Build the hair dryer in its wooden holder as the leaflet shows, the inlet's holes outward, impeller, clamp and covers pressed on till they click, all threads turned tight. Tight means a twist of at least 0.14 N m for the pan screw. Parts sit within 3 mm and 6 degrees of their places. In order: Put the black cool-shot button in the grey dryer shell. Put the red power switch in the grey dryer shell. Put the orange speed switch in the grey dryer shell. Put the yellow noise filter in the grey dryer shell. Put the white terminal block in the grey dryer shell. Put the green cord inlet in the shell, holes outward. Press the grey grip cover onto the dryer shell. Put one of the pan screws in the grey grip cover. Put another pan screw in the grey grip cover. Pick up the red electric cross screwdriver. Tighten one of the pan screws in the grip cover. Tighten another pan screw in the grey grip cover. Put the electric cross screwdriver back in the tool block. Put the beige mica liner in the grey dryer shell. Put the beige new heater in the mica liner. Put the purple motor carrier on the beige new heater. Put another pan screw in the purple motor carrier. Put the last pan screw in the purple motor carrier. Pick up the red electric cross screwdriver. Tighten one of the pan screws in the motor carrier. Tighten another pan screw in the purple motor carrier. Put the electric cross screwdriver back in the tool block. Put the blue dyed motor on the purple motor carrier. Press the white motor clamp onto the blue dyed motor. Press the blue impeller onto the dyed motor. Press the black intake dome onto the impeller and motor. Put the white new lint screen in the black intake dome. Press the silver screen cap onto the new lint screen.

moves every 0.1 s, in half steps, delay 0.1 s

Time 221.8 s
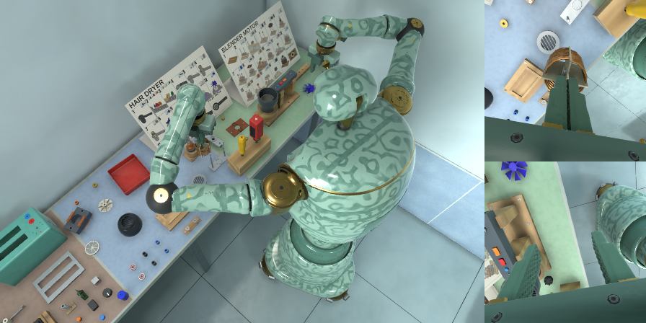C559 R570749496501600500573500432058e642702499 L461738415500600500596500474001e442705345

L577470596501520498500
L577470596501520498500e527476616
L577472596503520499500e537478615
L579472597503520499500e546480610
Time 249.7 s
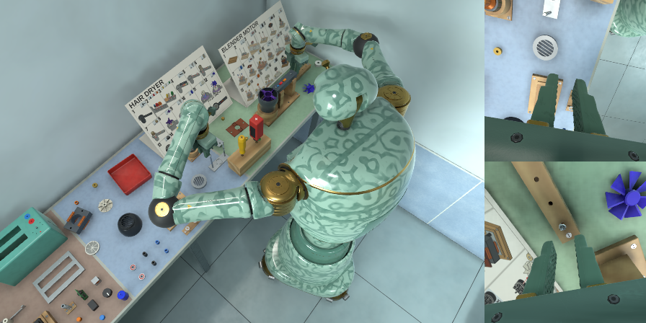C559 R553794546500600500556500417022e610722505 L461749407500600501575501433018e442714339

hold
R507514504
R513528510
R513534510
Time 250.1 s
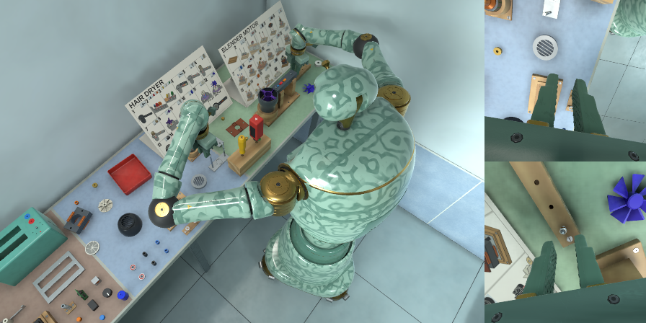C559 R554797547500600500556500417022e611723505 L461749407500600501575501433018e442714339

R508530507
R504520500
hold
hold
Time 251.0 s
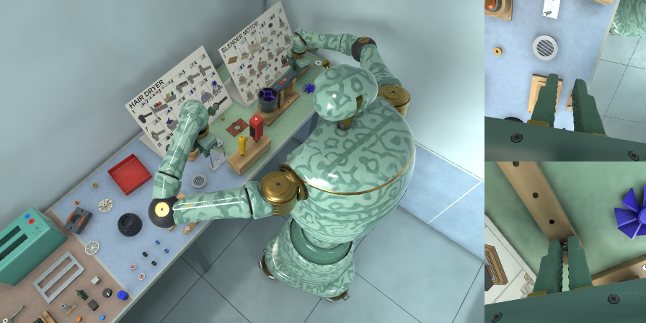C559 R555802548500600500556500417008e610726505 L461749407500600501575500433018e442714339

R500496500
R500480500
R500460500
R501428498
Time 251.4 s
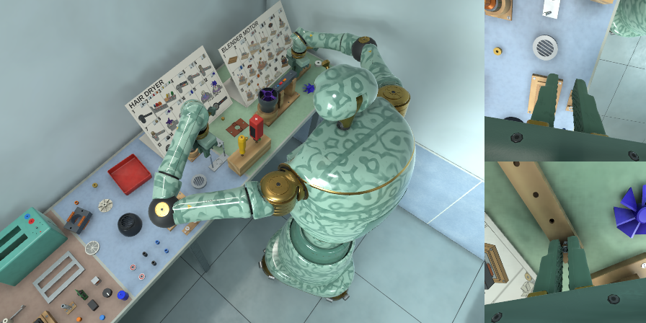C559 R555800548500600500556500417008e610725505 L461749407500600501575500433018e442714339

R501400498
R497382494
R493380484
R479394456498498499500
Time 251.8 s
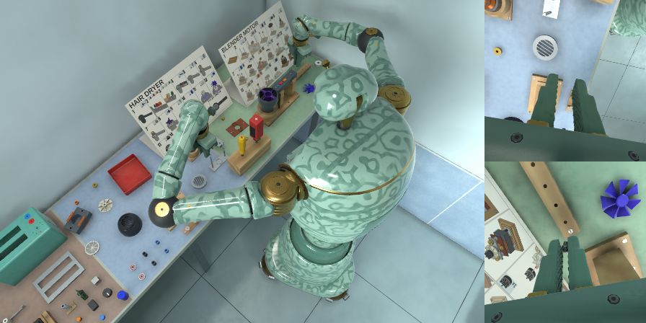C559 R555781548500600500556500417008e613715506 L461749407500600501575500433018e442714339

R466414426498496499500
R455448401500496500500e503484499
R448476388500496500500e491496500
R446492385498496499500e479502500
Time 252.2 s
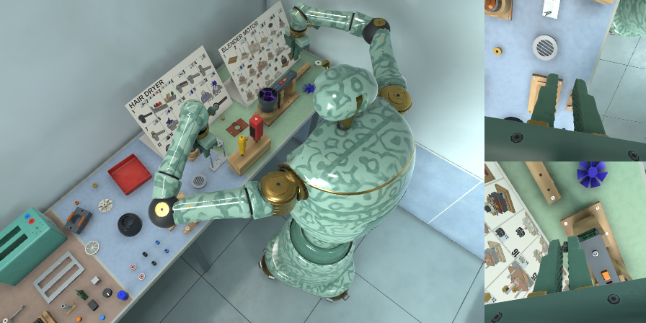C559 R548762534500600501558501418008e615706505 L461749407500600501575500433018e442714339

R446494385498496499500e470500499
R449498391498496499500
R454496403497496501500
R461498418497496501500
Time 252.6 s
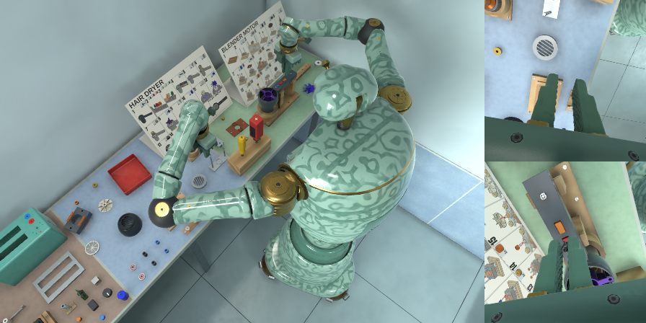C559 R537761510500600501560500420008e609706505 L461749407500600501575500433018e442714339

R469500432
R473506441500498500500
R474510444
R478516453499498502500
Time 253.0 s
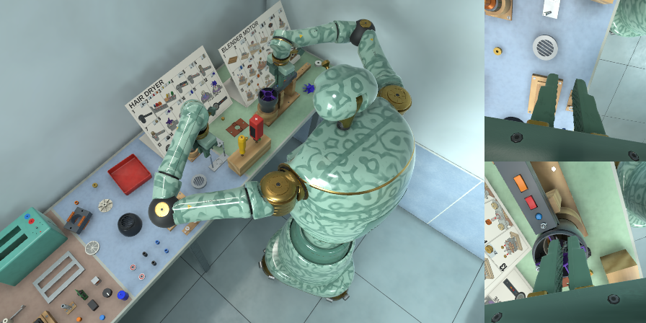C559 R529761494500600500562500421008e601707504 L461749407500600501575501433018e442714339

R485522466
R494518483
R498506495
hold
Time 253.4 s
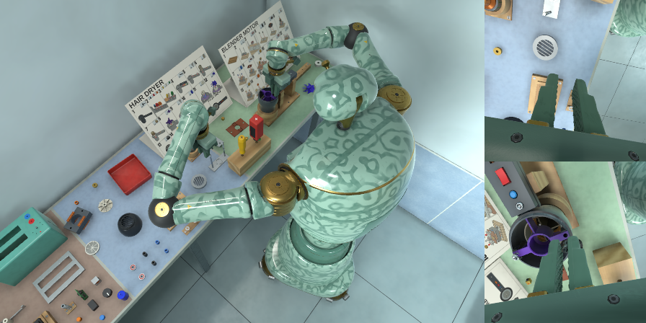C559 R526765487500600500563500422008e597709504 L461749407500600501575500433018e442714339

hold
R502510501500498500500
R503520502
R503524502
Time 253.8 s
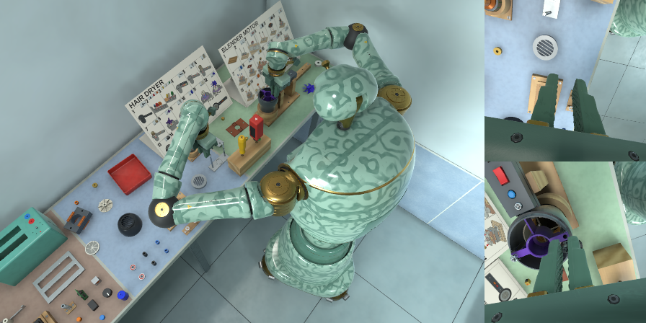C559 R526767487500600500563500422008e597710504 L461749407500600501575501433018e442714339

R502518501
R501510498
hold
hold
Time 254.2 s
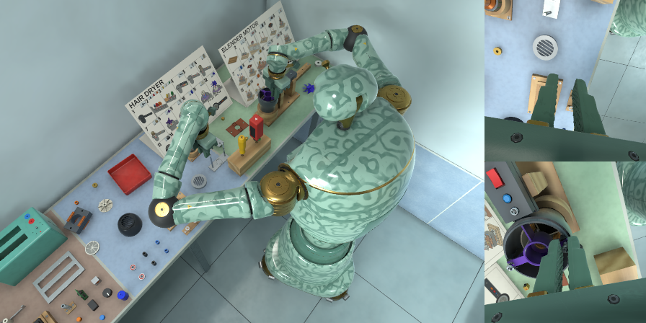C559 R526770487500600500563500422008e597712504 L461749407500600501575500433018e442714339

hold
R500502500
R500506500
hold
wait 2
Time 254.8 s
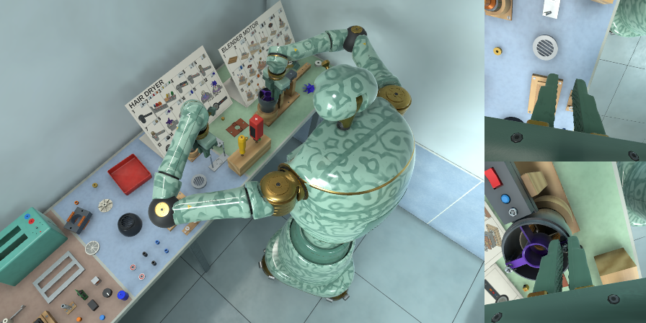C559 R526771487500600500563500423008e597712504 L461749407500600501575501433018e442714339

R502500501500500500526
hold
hold
R501498498
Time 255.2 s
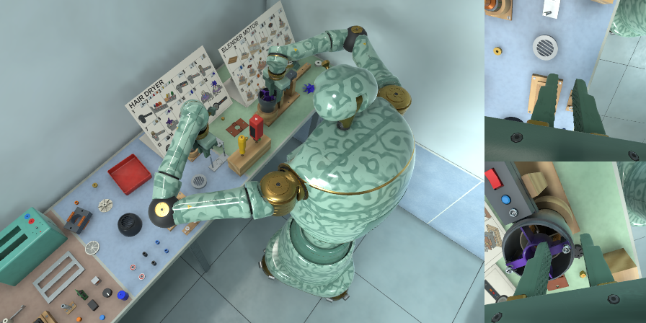C559 R526771487500600500563500423034e597712504 L461749407500600501575500433018e442714339

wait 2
R499488497
R498468495
R493454484500498500500
R485452469
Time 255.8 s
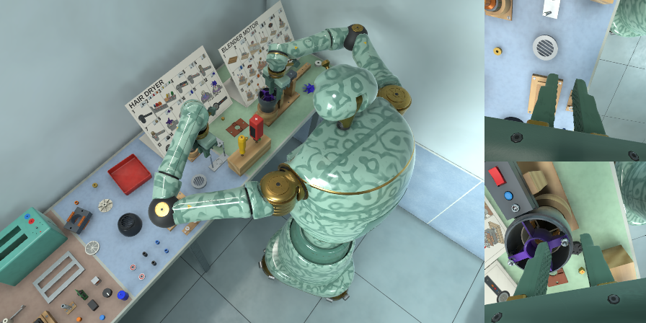C559 R526767487500600500563500423034e597711504 L461749407500600501575500433018e442714339

R481458457500496500500
R479462452501496498500
R477466448501496498500
R474468444500494500500
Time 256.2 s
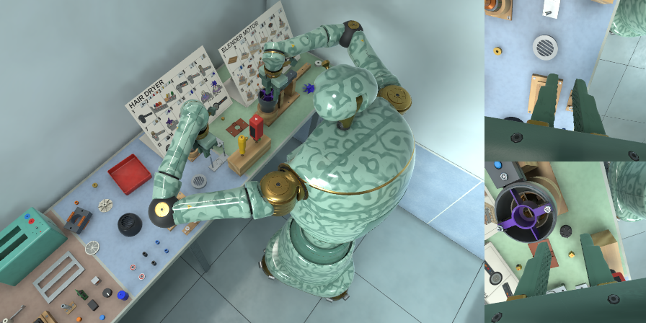C559 R521758477500600501565500424034e591705502 L461749407500600501575500433018e442714339

R468466434499494502500
R463458419499492502500
R461456418500492500500
R468464430498494499500
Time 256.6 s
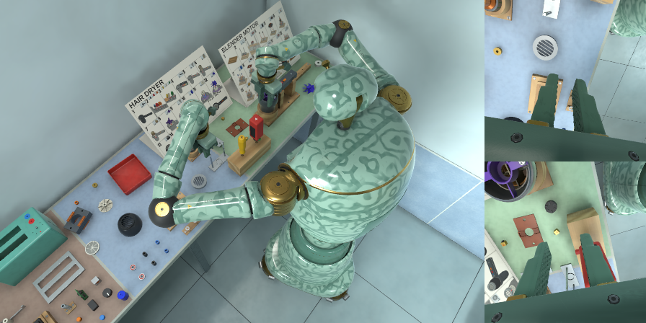C559 R514750462500600500569500428034e580701497 L461749407500600501575500433018e442714339

R473472441498496499500
R474478444500494500500e458490469
R477488448e459498470
R481504457499496502500e467506477
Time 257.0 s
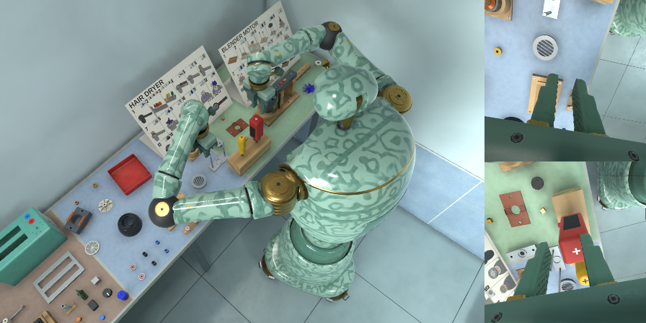C559 R508744449501600500572500431034e569696490 L461749407500600501575500433018e442714339

R486510472e480508487
R495506488e490508494
hold
hold
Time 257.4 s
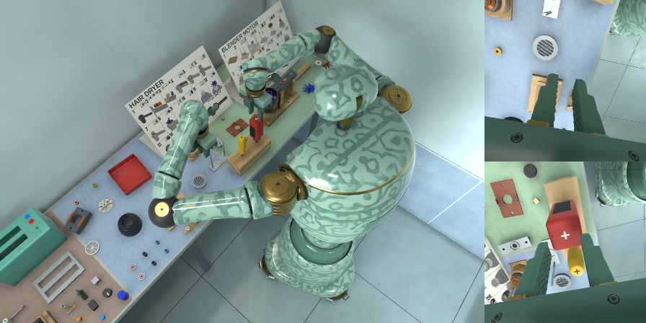C559 R505746444500600500573500432034e564697486 L461749407500600501575500433018e442714339

hold
R500500500500500500524
hold
hold
R501498498
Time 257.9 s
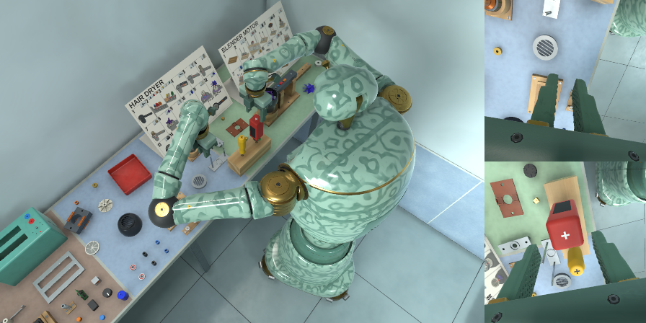C559 R505746444500600500573500432058e564698486 L461749407500600501575501433018e442714339

R501506498
R501522498
R501536498
R503540499
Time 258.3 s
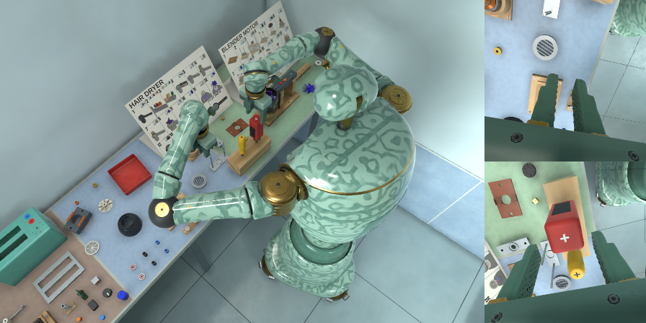C559 R505749444500600500573500432058e564699487 L461749407500600501575501433018e442714339

R503544499
R501550498
R500550500
R500546500
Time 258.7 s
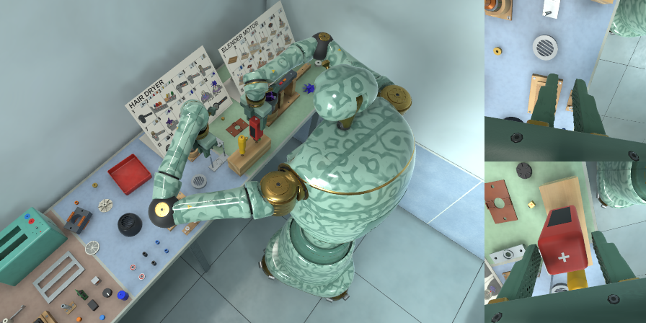C559 R505759444500600500573500432058e564705487 L461749407500600501575501433018e442714339

R501534498
R503516499
hold
hold
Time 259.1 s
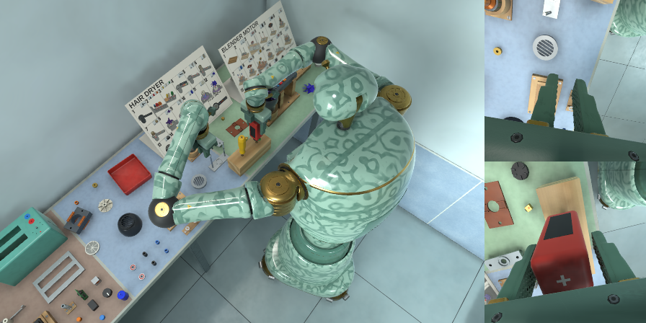C559 R505765444500600500573500432058e563710488 L461749407500600501575501433018e442714339

hold
R500498500500498500460
R500498500500498500460
R501498498500500500460
R501498498500500500490
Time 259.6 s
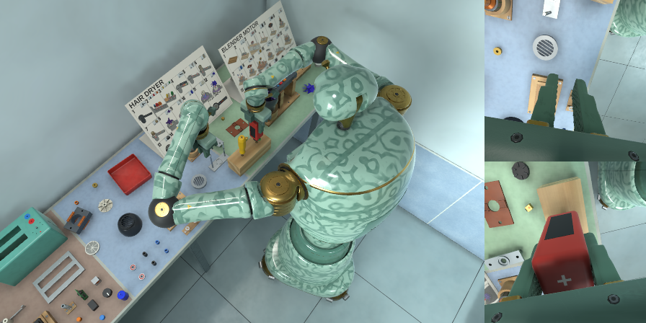C559 R505765444500600500573500432042e564709488 L461749407500600501575500433018e442714339

R501488498500500500490
R501466498500500500490
R500446500
R500432500
R500426500e501460494
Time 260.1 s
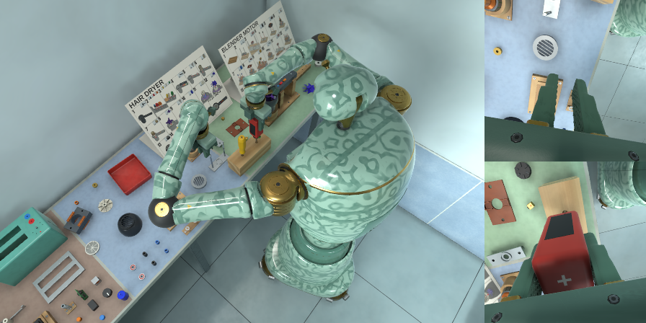C559 R505759444500600500574500432042e564705487 L461749407500600501575500433018e442714339

R502426501
R504422514
R505416535
R509422558
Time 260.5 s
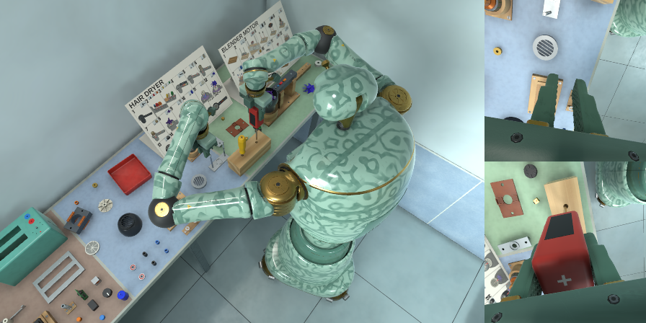C559 R505743445500600500574500432042e565696486 L460749407500600501575500433018e442714339

R511438579
R512450594
R513456604
R515460605
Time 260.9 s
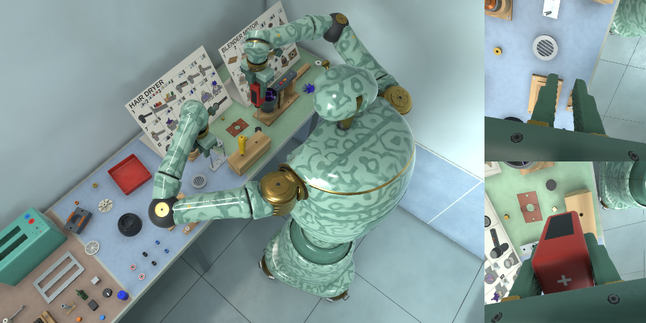C559 R507730461500600500574499432042e573687489 L461749407500600501575500433018e442714339

R514464597
R510470584
R507478568
R508482559
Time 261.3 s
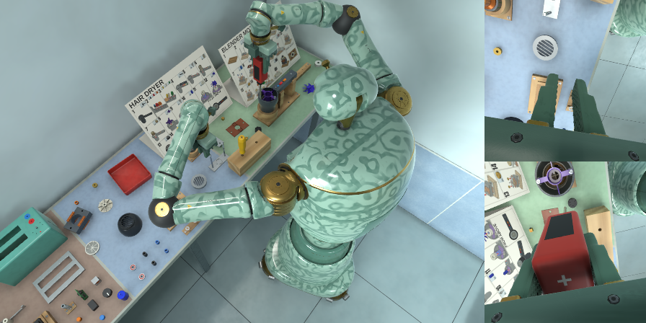C559 R510722482500600499574499432042e581682491 L461749407500600501575501433018e442714339

R509486558
R507494552
R506508542
R503512527
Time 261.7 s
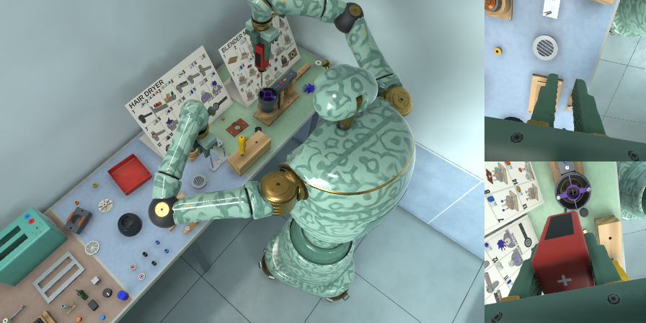C559 R512720495500600500573499432042e582680491 L461749407500600501575501433018e442714339

hold
R502500501
hold
hold
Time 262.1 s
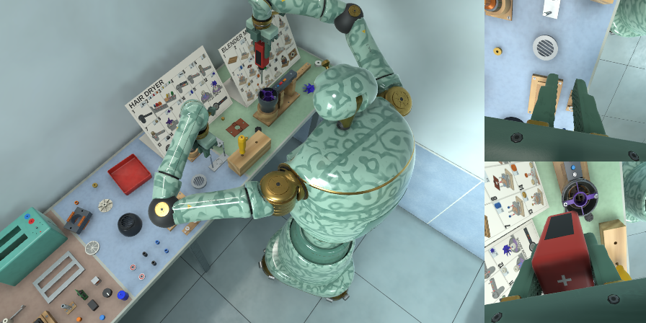C559 R512722499500600500574500432042e583681492 L461749407500600501575501433018e442714339

R501496498
hold
hold
R502496497
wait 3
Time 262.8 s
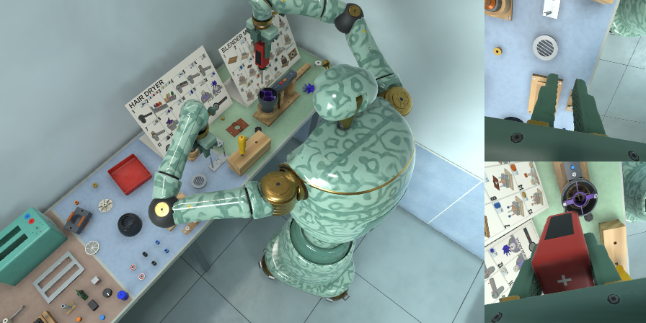C559 R512722498500600500574500432042e583681492 L461749407500600501575500433018e442714339

R501512498
R501524498
R502526501
R502518501
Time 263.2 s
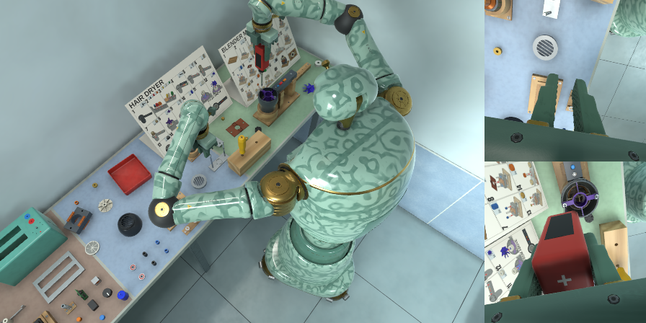C559 R512726498500600500574500432042e583683493 L461749407500600501575500433018e442714339

R501514498
R501514498e502520508
R501518498e504522509
R501520498e503516506
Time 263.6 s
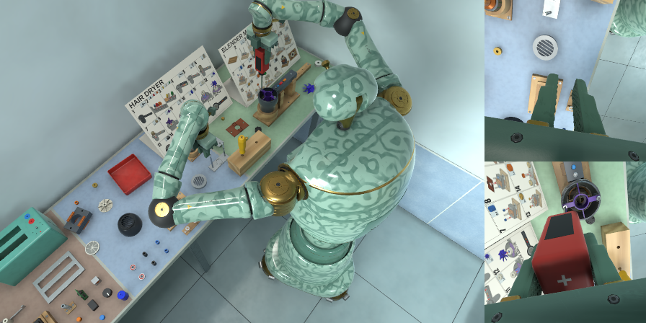C559 R512729498500600500573500432042e584686494 L461749407500600501575501433018e442714339

R501520498500500500500e506512506
Re500510504
hold
hold
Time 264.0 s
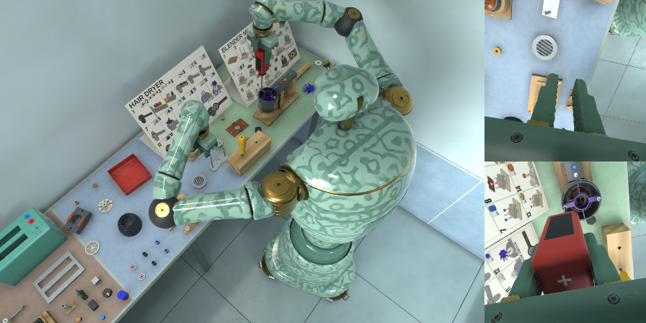C559 R512729498500600501573501432042e584687495 L461749406500600501575501433018e442713339

hold
hold
hold
hold
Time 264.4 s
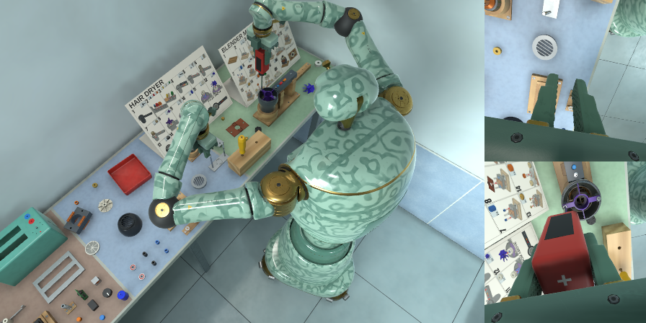C559 R512729498500600501573501432042e584687495 L461749406500600501575501433018e442714339

hold
hold
hold
hold
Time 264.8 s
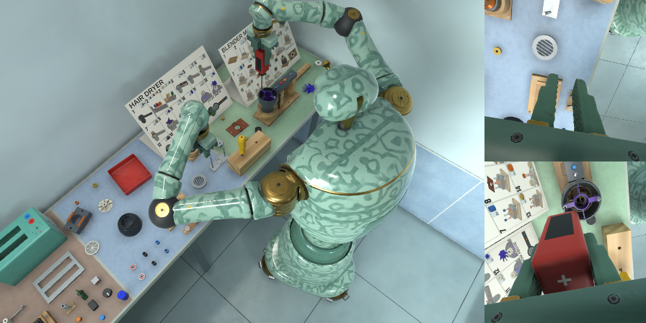C559 R512730498500600501573501432042e584687495 L461749406500600501575501433018e442714339

hold
hold
hold
hold
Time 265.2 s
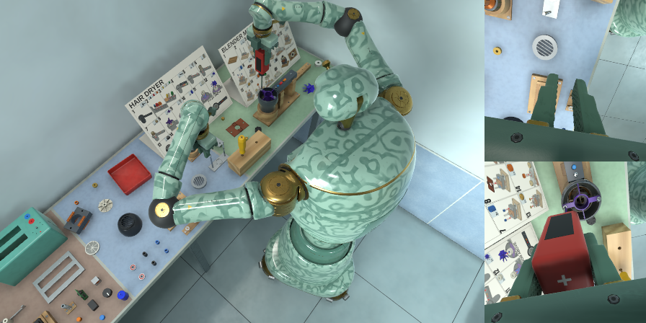C559 R512730498500600501573501432042e584687495 L461749406500600501575501433018e442714339

hold
hold
hold
hold
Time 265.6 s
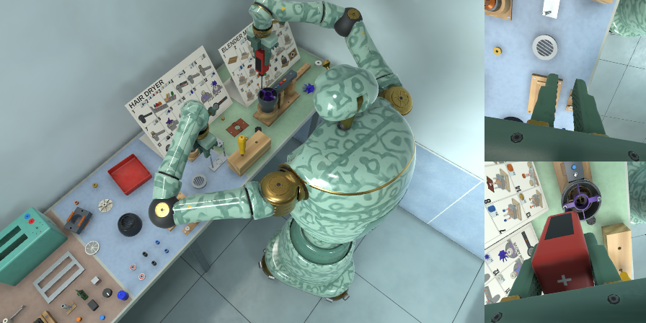C559 R512730498500600501573501432042e584687495 L461749406500600501575501433018e442713339

hold
hold
hold
hold
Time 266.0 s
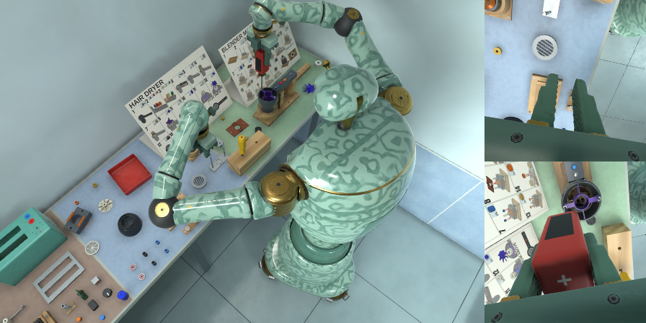C559 R512730498500600501573501432042e584687495 L461749407500600501575501433018e442713339

hold
hold
hold
hold
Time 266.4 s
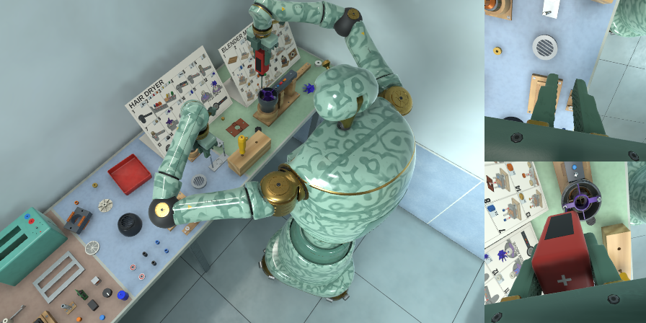C559 R512730498500600501574501433042e584687495 L461749406500600501575501433018e442713339

hold
hold
hold
hold
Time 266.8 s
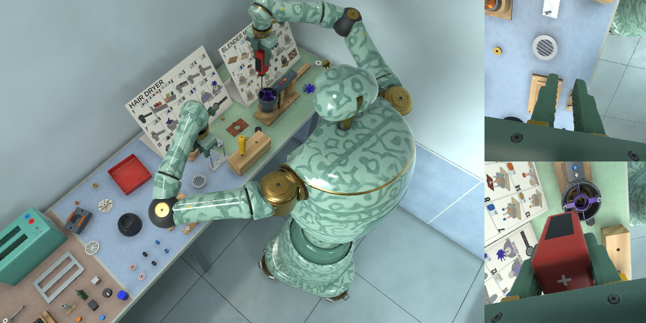C559 R512730498500600501575501434042e583687495 L461749406500600501575501433018e442713339

R502506501497504501500
R502500501497500501500
R502498501497494501500
R500498500500490500500
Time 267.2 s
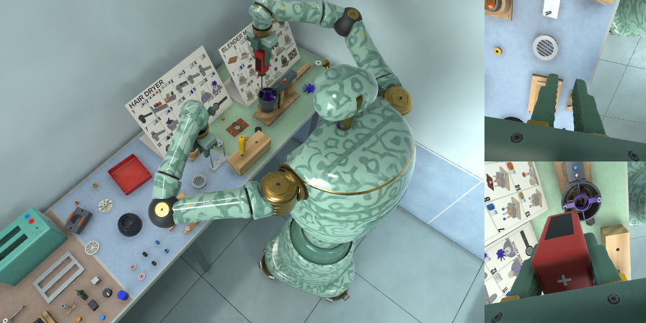C559 R512730498500600500576500435042e584687495 L461749407500600501575500433018e442714339

R501498498500488500500
R501496498500488500500
R500484500
R501468498
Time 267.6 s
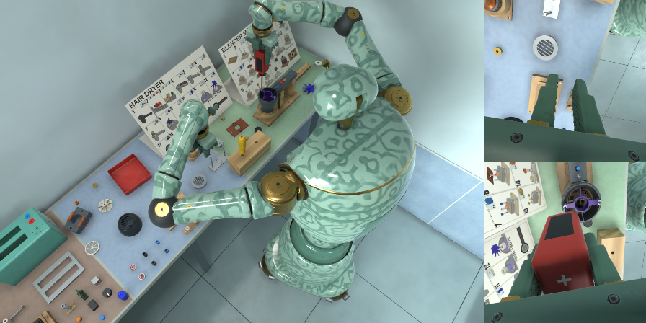C559 R512730498500600500581500441042e584687495 L461749407500600501575501433018e442713339

R509454491
R519448483500504500500
R531452474500508500500
R539462467500510500500
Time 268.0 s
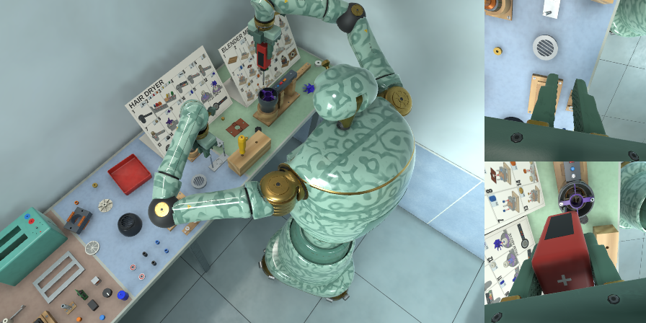C559 R514721496500600500580500440042e585682493 L460749407500600501575500433018e442713339

R546478459500512500500
R550494457500512500500
R536516468500510500500
R520530481
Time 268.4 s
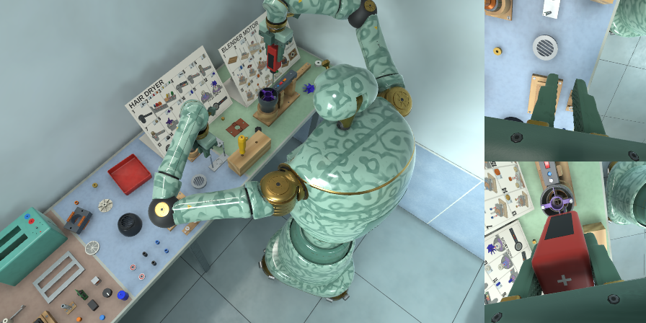C559 R524718488499600501574501433042e594679495 L461749407500600501575500433018e442713339

R507524492
R503508499
hold
hold
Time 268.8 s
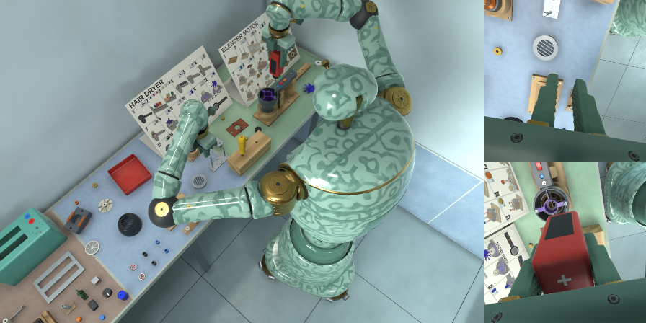C559 R525722487500600500573500432042e596682497 L460749407500600501575500433018e442713339

R501498498
hold
R501506498
R501518498
R500524500
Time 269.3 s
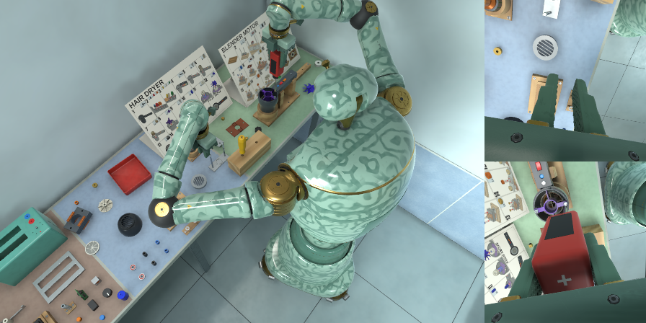C559 R525723487500600500574500432042e596683497 L461749407500600501575500433018e442713339

R500522500
R500516500
R503514499
R503516499
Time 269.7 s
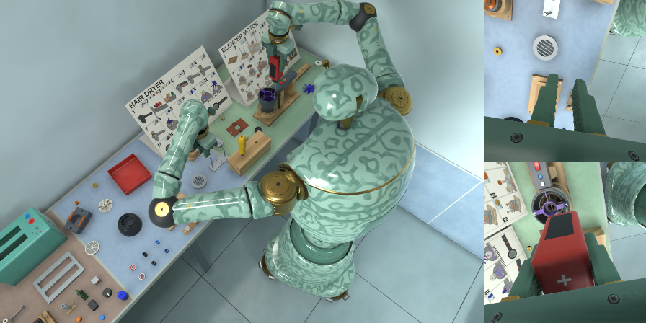C559 R525728487500600500574500432042e596686498 L461749407500600501575500433018e442713339

R501520498
R500522500
R499524502498500499500
hold
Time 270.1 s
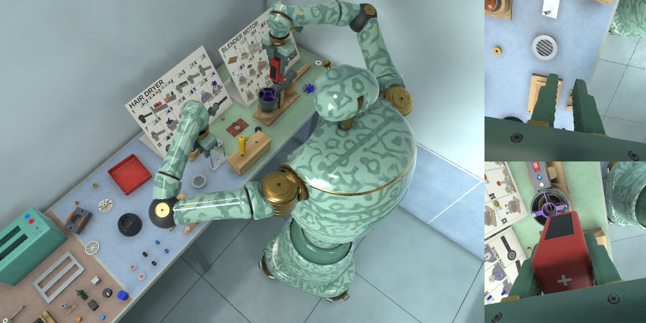C559 R526729486500600501574501432042e596686499 L461749406500600501575501433018e442713339

hold
hold
hold
hold
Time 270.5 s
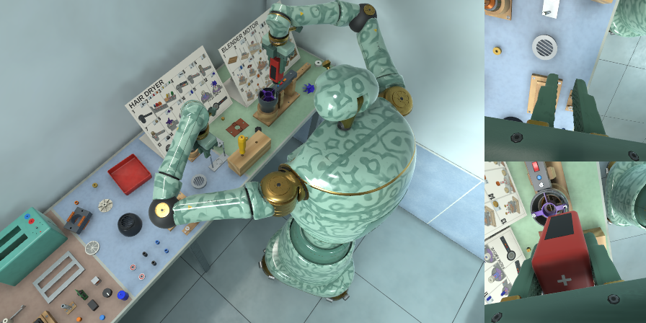C559 R525729486500600501573500432042e596687499 L461749406500600501575501433018e442714339

hold
hold
hold
hold
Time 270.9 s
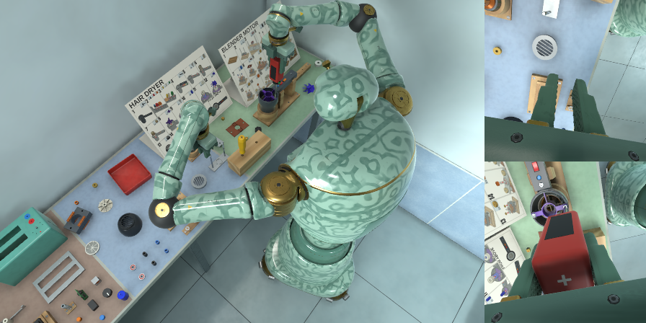C559 R525729486500600500573500432042e596687499 L461749406500600501575501433018e442714339

R499520502
hold
hold
hold
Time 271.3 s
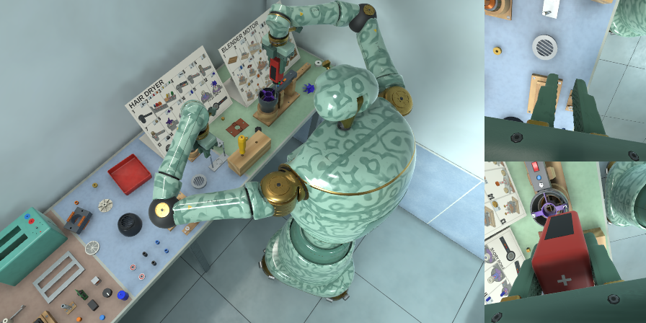C559 R525730486500600500573500432042e596687499 L461749406500600501575501433018e442714339

hold
hold
hold
hold
